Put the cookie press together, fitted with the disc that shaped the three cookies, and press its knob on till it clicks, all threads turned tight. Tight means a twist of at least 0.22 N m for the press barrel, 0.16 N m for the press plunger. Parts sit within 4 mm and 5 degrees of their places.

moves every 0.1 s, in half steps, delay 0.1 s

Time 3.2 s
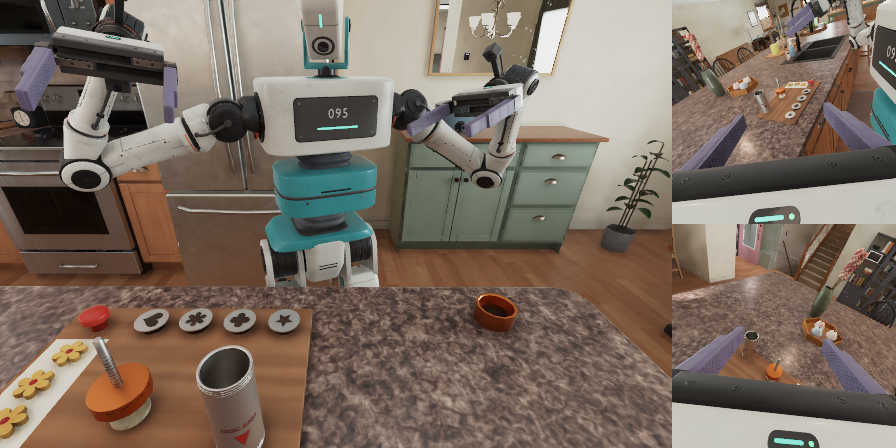C527 R430512350533536413410484459128e365549416 L546528405421529446448515584128e613572480

hold
B500500503
B500500511
B500500523
R503500500 B500500534
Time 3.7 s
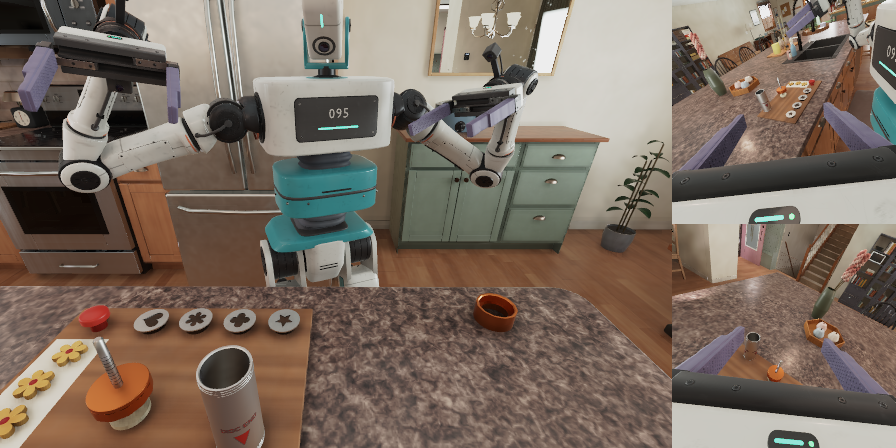C527 R432512348535536414411484457128e366549414 L548528406422529444446515583128e613572482

L502500501 B500500544
L502500501 B500500553
B500500560
R503500500 B500500566
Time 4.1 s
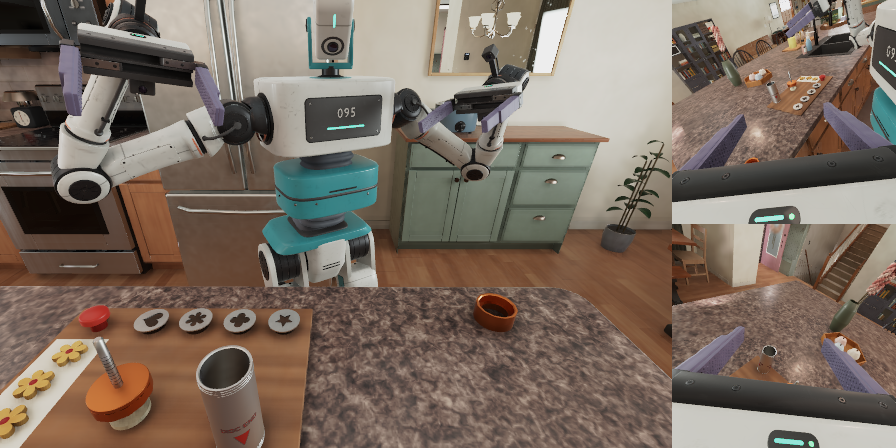C527 R452512342547536420418484445128e375549399 L558528416431529433434515574128e611572498

B500500572
B500500575
B500500576
B500500576
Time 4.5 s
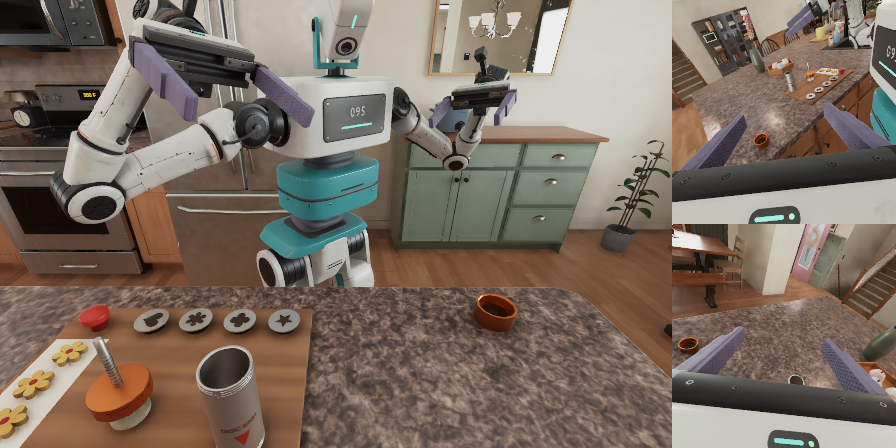C527 R483512337564536432432484428128e394549376 L569528433448529420419515557128e603572524

B500500575
B500500571
B500500565
B500500559
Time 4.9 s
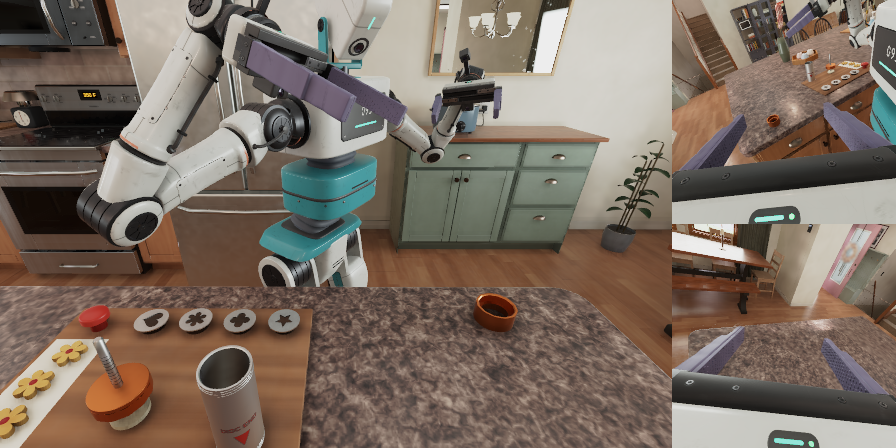C527 R517512340579536450452484414128e426549354 L577528454470529409408515536128e585572555

B500500551
R498500499 B500500542
B500500532
B500500521
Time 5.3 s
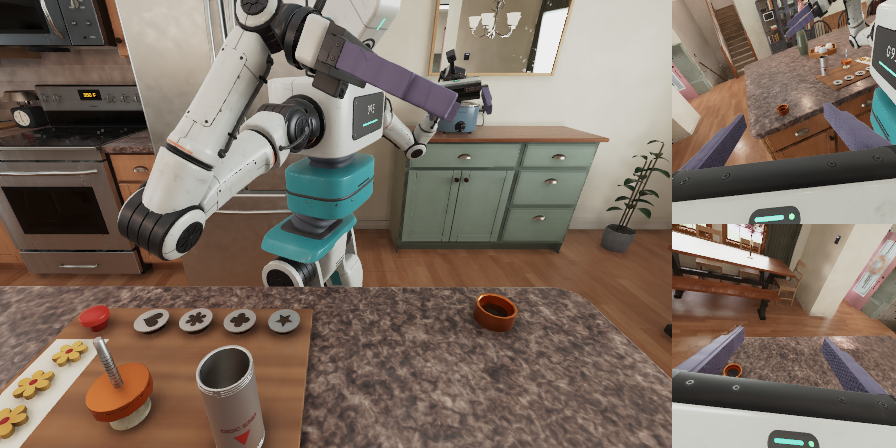C527 R534512345584536460464484408128e440549348 L579528466481529406404515524128e575572565

R497500500 B500500510
R496500499 L500500497 B505500502
B516500499
B530500499
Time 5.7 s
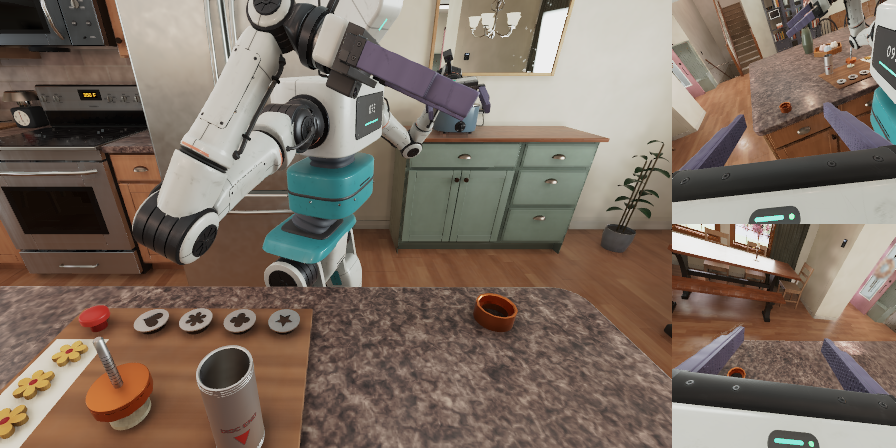C527 R538512346585536462466484407128e446549346 L580528468484529406403515521128e572572568

B543500500
B553500500
B558500500
B559500500
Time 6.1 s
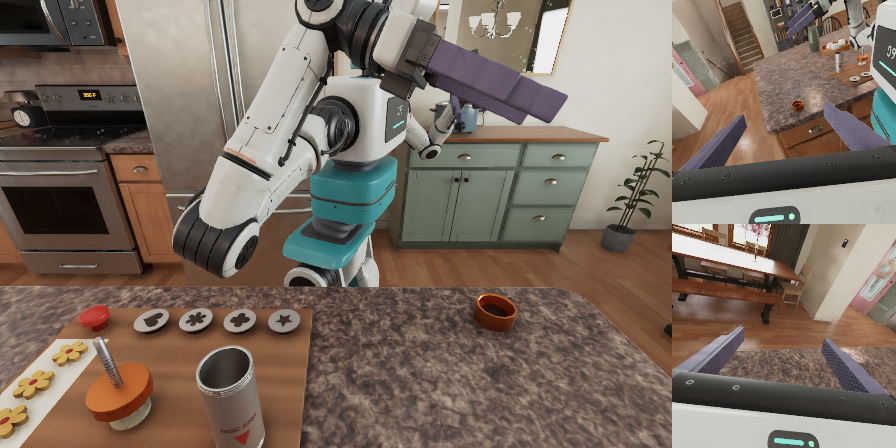C527 R556512337585536462466484407128e461549339 L599528459484529406403515521128e589572561

B556500500
B549500500
B539500500
B526500500
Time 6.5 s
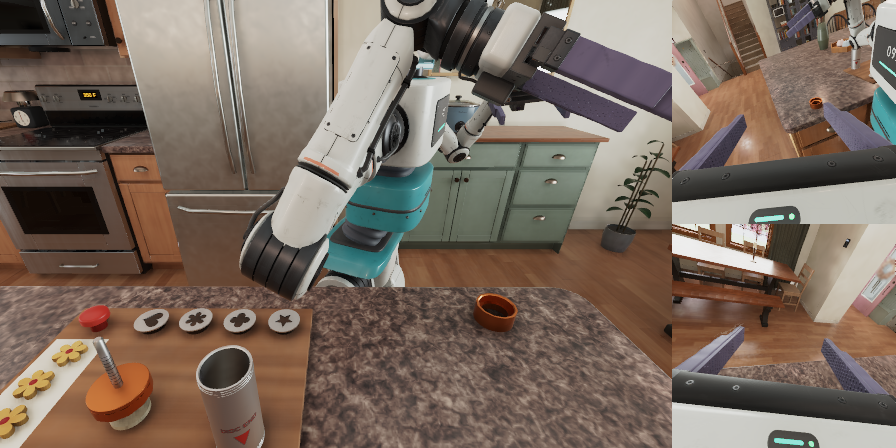C527 R578512327585537462466484407128e484549328 L621529449483529406403514521128e611572550

B512500500
B502500496
B499500489
B499500479
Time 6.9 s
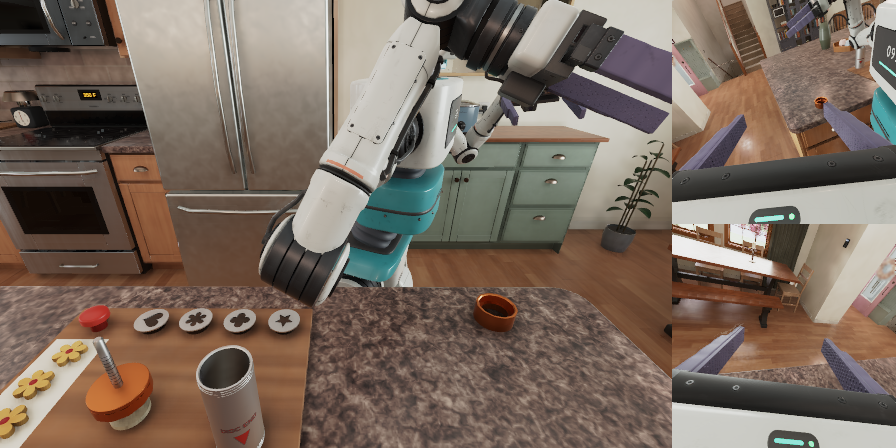C527 R581512325585536462465484408128e490549326 L625528446483529406404515522128e618572547

B500500470
B500500461
B501500452
R497500500 L498500499 B501500444
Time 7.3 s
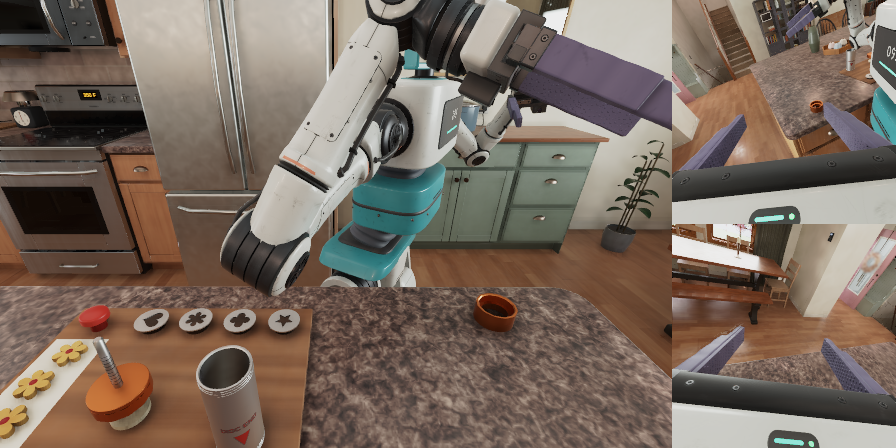C527 R568512321581536453456484412128e479549330 L623528437473529408406515532128e626572539

R498500499 B500500438
B500500433
B500500428
B500500424
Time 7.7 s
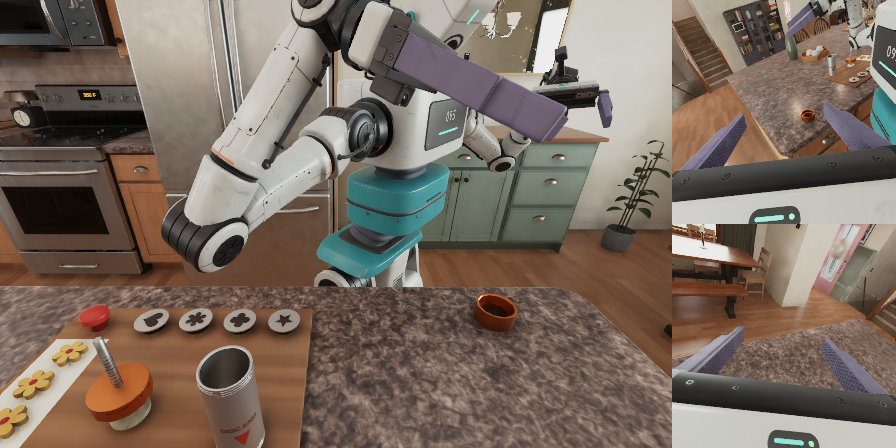C527 R540512316570536438440484422128e456550342 L618528419455529415415515550128e640572520

R498500499 B500500422
B500500421
B500500422
B500500423
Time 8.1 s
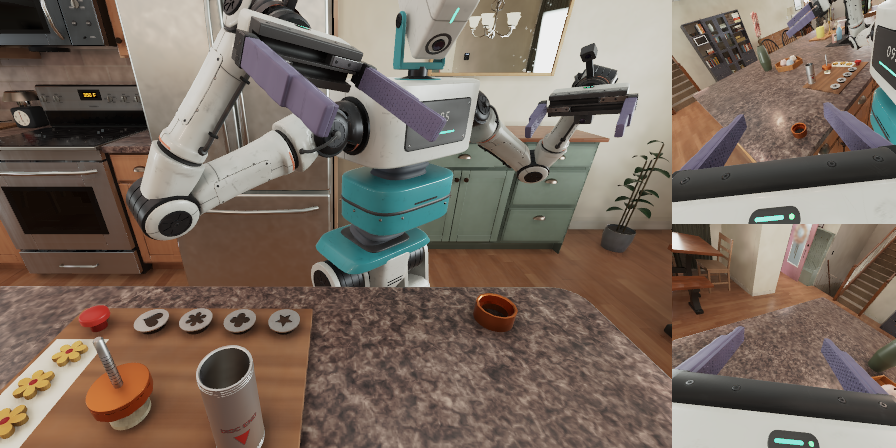C527 R506512319553536423422484439128e432550364 L607528400436529429429514569128e653572493

B500500426
B500500430
B500500435
B500500441
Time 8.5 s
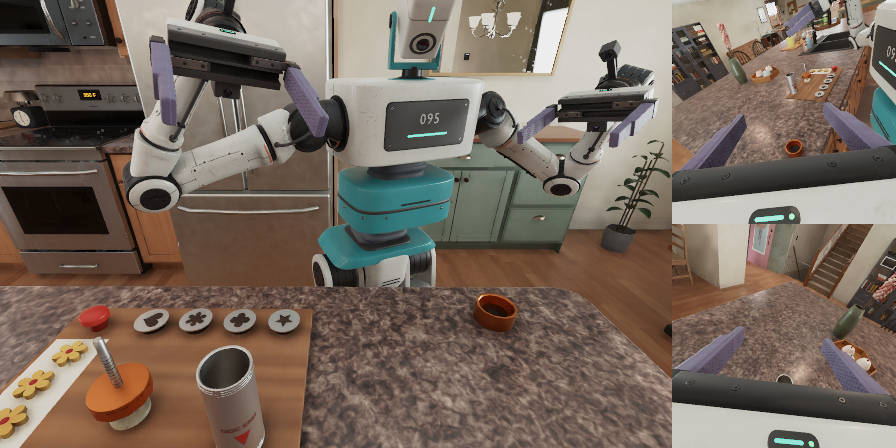C527 R477512328534536413411484458128e414550390 L593528385422529445446514583128e658572464

R503500500 B500500448
B500500456
B500500465
B500500474
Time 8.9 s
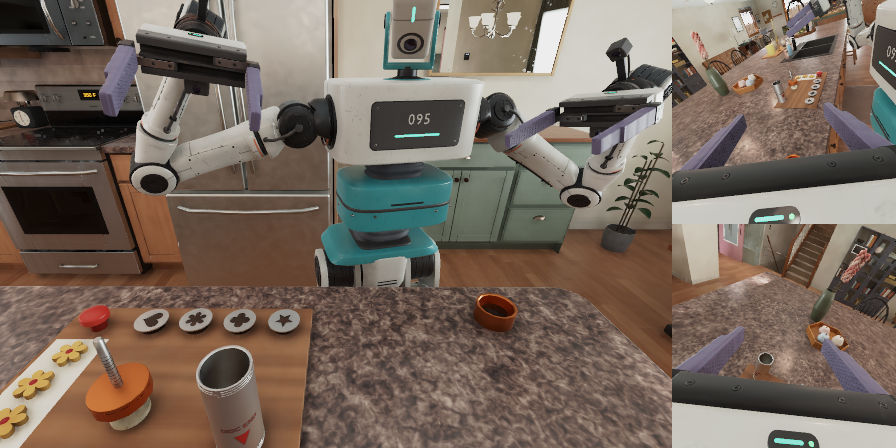C527 R458512338521536409405484472128e405550410 L581528376414529457460515590128e658572443

R501500498 B500500484
R503500497 L503500500 B500500493
hold
hold
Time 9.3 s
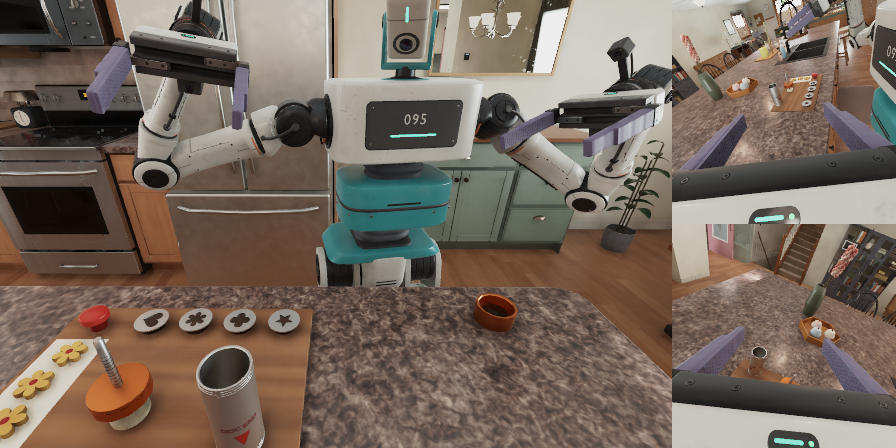C527 R454512341517536408404484476128e402549417 L579528374413529461463515592128e657572437

hold
hold
R490504497503498500496 L501510498501500498500
R478510492504496498485 L501524496503500497491
R462530489507494498500 L501546493507498495500
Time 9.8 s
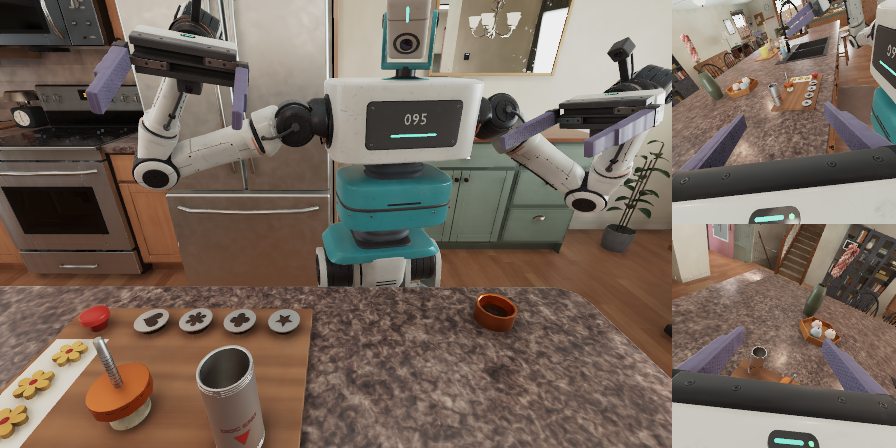C527 R453512341517537409404484475128e402550417 L579529374413529461463514592128e657572437

R452556492511490499471 L503566490509496492481
R455586504515488497500 L506588487513496487500
R466608516517488498486 L507606485514496486486
R480618525518488500500 L508614484516494484500
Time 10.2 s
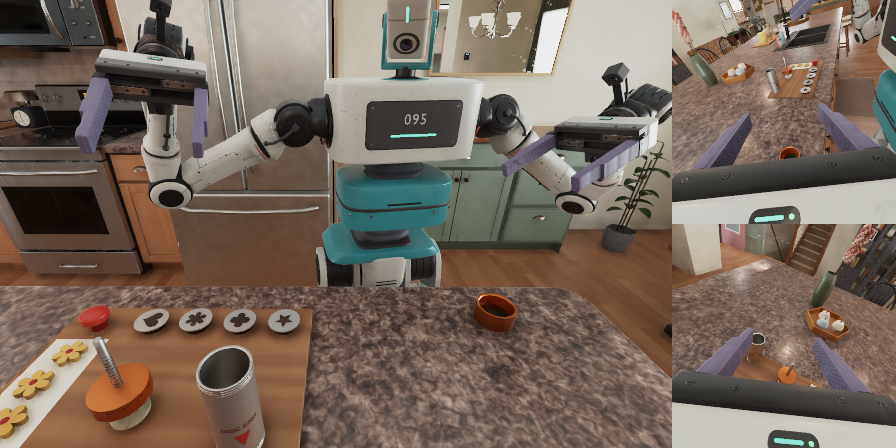C527 R444524340525544414406488467099e408564419 L579543372416537461462510592109e656576442

R492622532518488500485e548576558 L510616482516494484495
R496624536517488501500e544560578 L510614482516494484500
R498622537519488503495e539544590 L508610484514494483500
R495620535519488503500e541532579 L506594487512494486500
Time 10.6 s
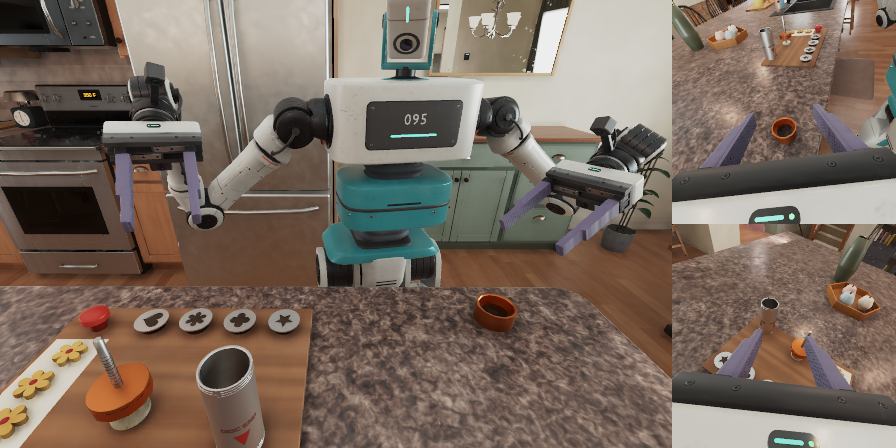C527 R441551346533554423410493457070e419582432 L581569368422550463459504591094e653580450

R492618532519488503500e543528561 L505576488510494491500
R488606527519490503500e534520544 L505552491508496491500
R487586518516492503500 L504530495505498494500
R491560511510494503500 L501512498
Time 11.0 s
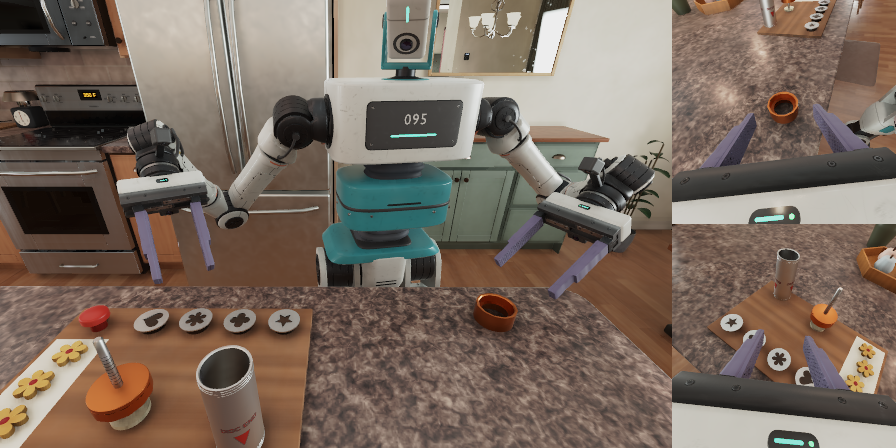C527 R439577353538564434414498449065e428588446 L582586366428559465456500590094e652582452

R495536506506496502500 L500504500
R497516503
hold
hold
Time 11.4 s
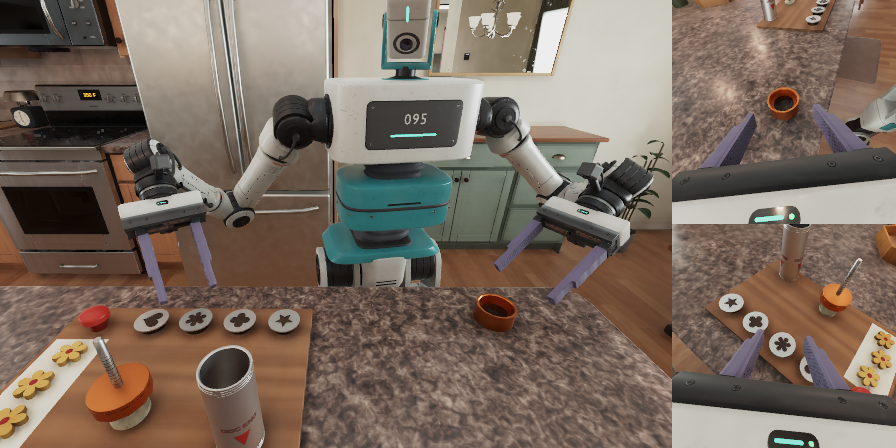C527 R438586355540568439416500446065e430589450 L582588365428561465456500590094e652582452

hold
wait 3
R501498498
hold
hold
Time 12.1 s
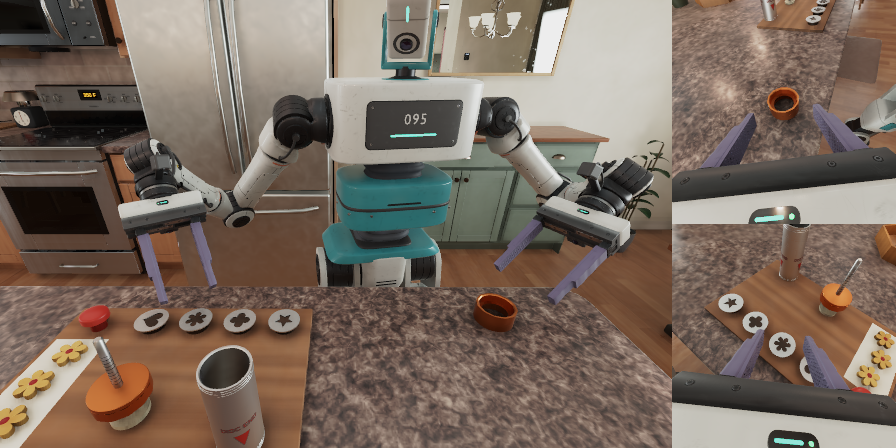C527 R438586355540568439416500446065e430589449 L582588365429561465456500590094e652582452

hold
R502510494
R507520488
R510532482
R511540481
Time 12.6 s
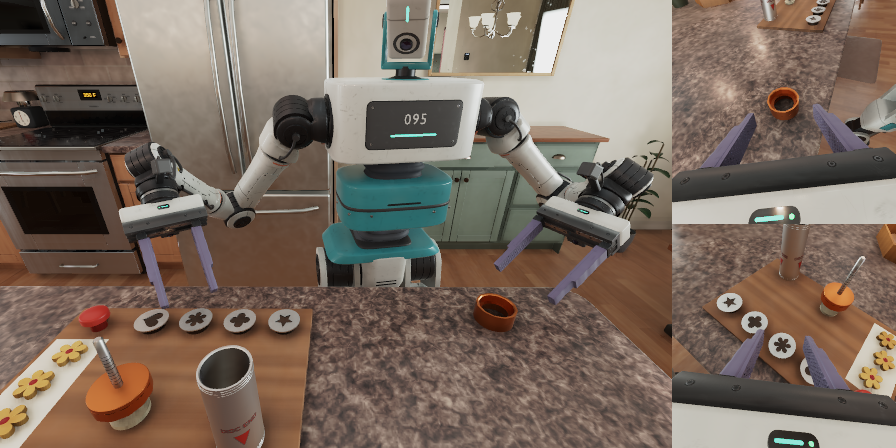C527 R439588353540568439416500446065e431590449 L582588365429561465456500590094e652582452

R509536486
R505526494500500500496
R501514498
R500506500
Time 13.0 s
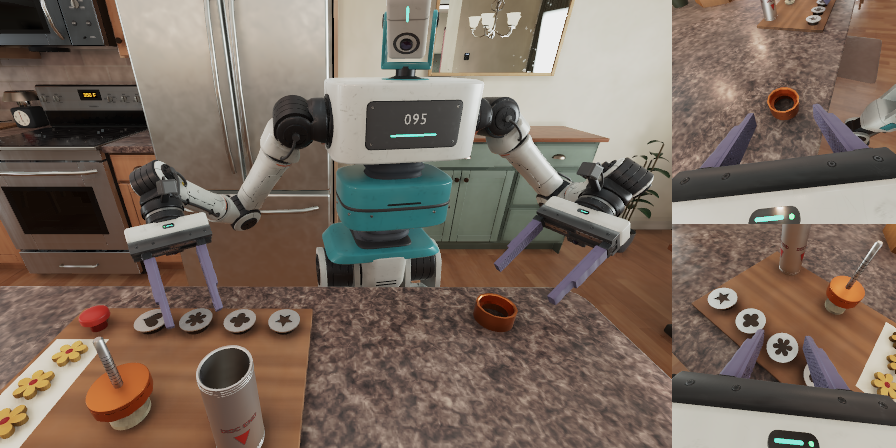C527 R441595350540568439416500446065e434592450 L582588365429561465456500590094e652582452

hold
R500500500502500501496
hold
R500498500500500500496
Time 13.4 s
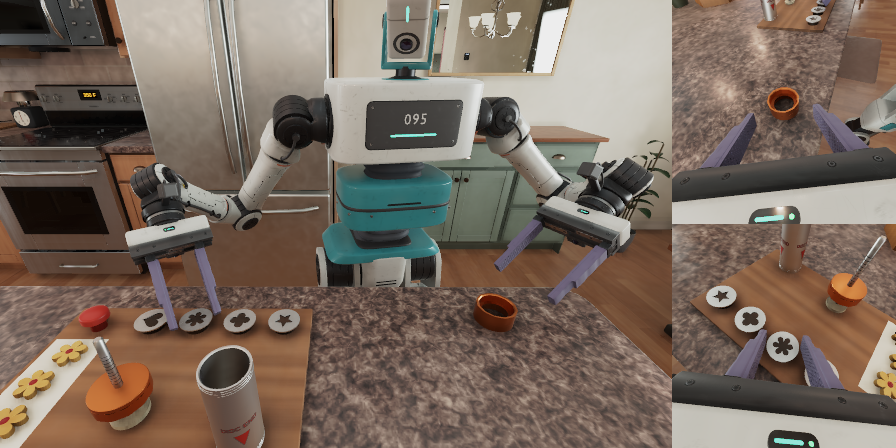C527 R441596350539569439416500446057e434592450 L582588365429561465456500590094e652582452

hold
R500500500500500500496
hold
R500498500500500500496
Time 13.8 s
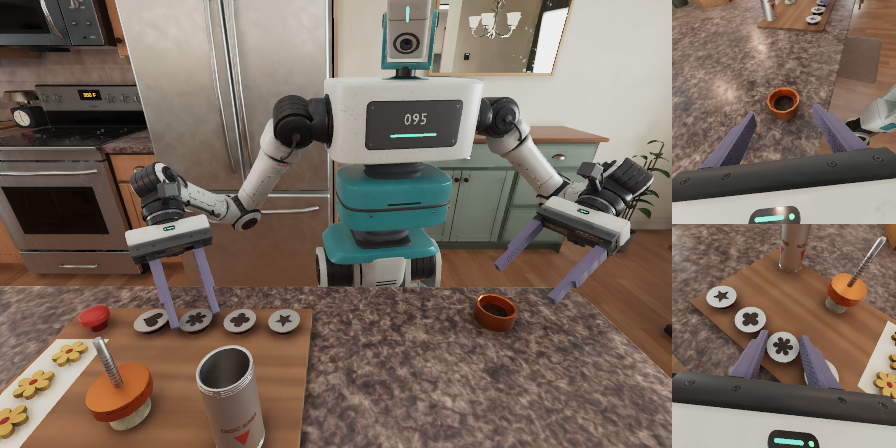C527 R441596350539569439416500446052e434592450 L582588365428561465456500590094e652582452

R503490500498500499500
R508478499497500497500
R534470497495496496500
R562466494495492496500
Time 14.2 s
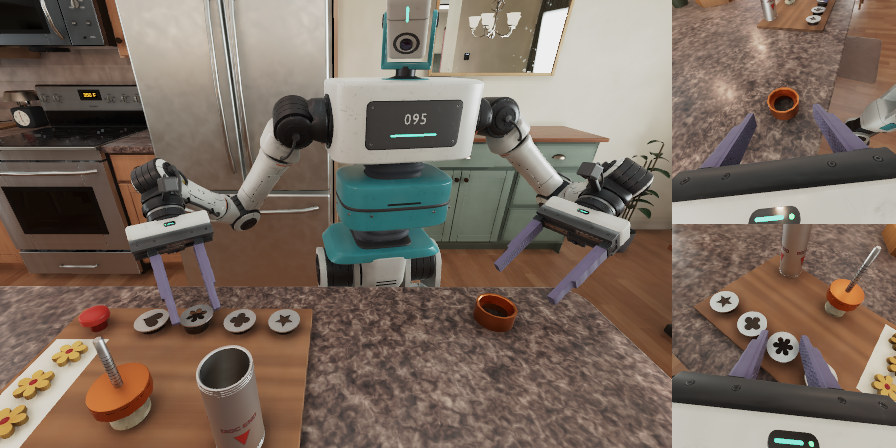C527 R442593350540567438416500445052e433592450 L582588365428561465456500590094e652582452

R590472489498480499500e488502464
R611480486502468501500e475494445
R621486483505464504500e465484432
R622490485506462505500e463478420
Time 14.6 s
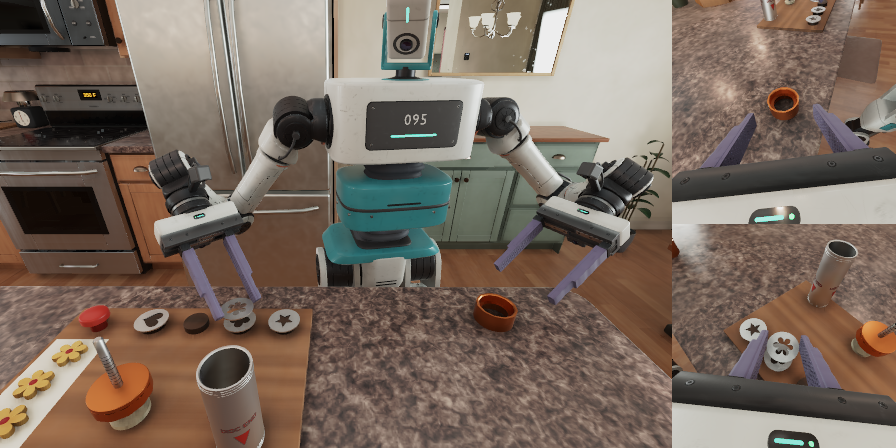C527 R467587347552568448429500429052e428590438 L582588365429561465456500590094e652582452

R621492489505464507500e469476412
R620492493505466507500e480476405
R621492502505468507500e492474397
R621492507505468507500e510478391
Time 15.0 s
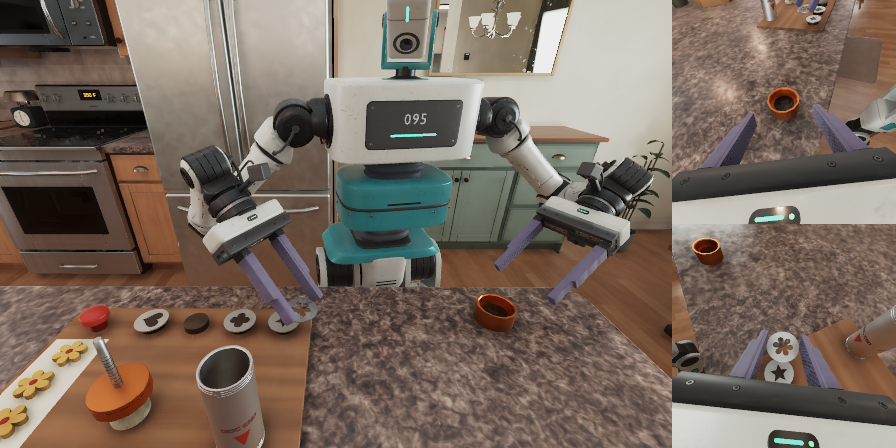C527 R490585345558573464448500415052e424586423 L582588365429561465456500590094e652582452

R619492513505470509500e534484385
R618492518504470511500e558488384
R619494523504468514500e571484387
R619496529504466514500e571466390
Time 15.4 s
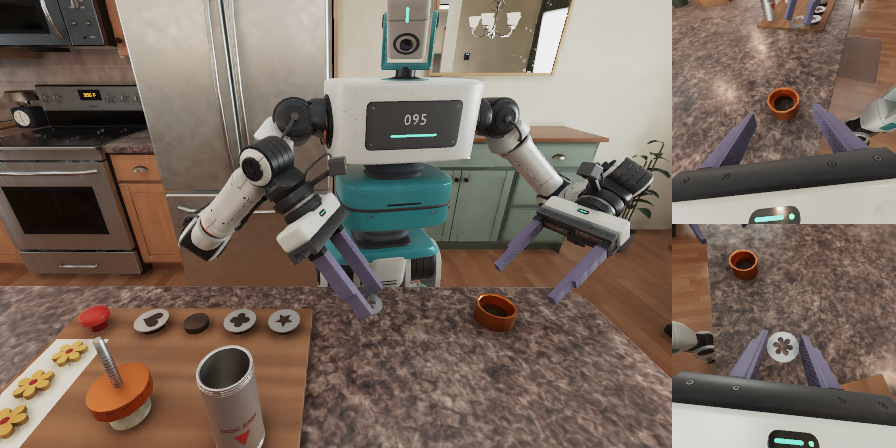C527 R517584349558579481469500405052e430582397 L582588365429561465456500590094e652582452

R617496532504466517500e574452392
R614498532503466518500e584442399
R612500528502466520500e600438411
R610502524501464521500e611432423
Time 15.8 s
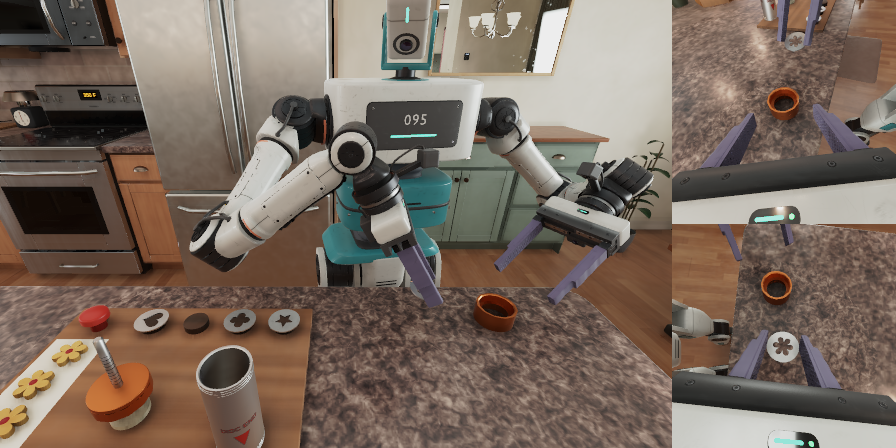C527 R542584356548587497494500400052e448572373 L582588365429561465456500590094e652582452

R607504519499466523500e613422436
R601504514496468523500e618432455
R586506509496472520500e613452477
R570510506496478515500e590458489
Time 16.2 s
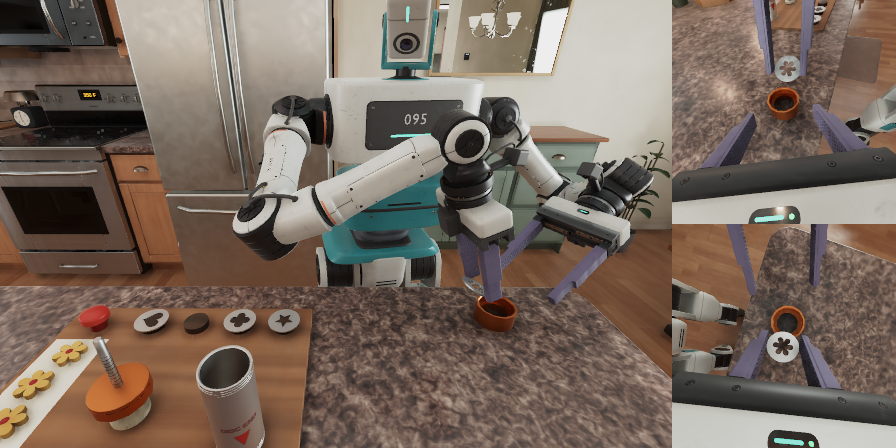C527 R566585359529595507521500402052e479554359 L583588365429561465456500590094e652582452

R547512503497484510500e555464494
R526514501498490506500e528478497
R511510499499494502500e511490499
hold
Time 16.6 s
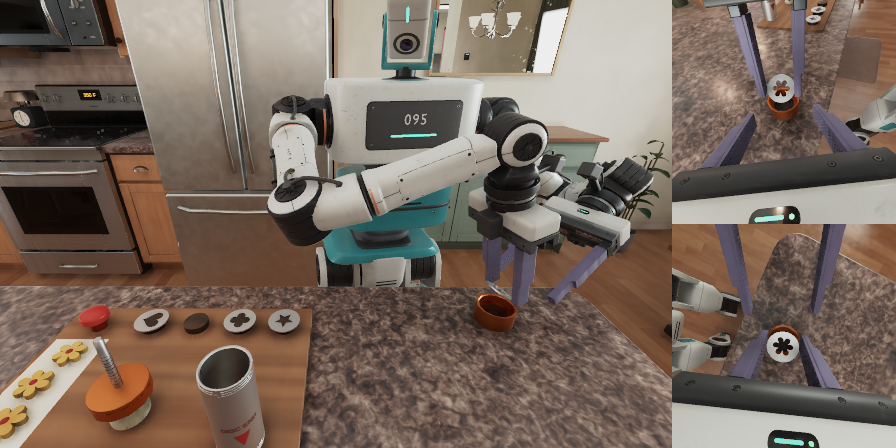C527 R573588360523597507530500405052e487548358 L582588365429561465456500590094e652582452

R500500500500500500500
hold
R500500500
R502508501
R503514503
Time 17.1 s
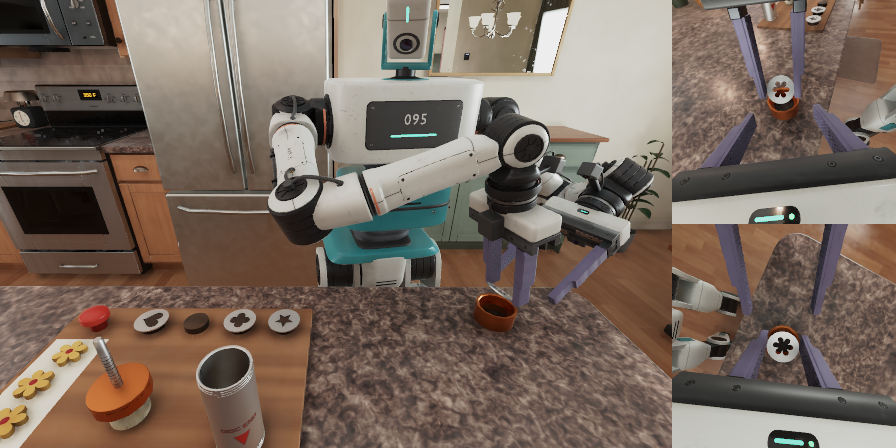C527 R573588360523597507530500405052e487548358 L582588365429561465456500590094e652582452

R503518503
R502518501
R500518500
R501514498500500500512
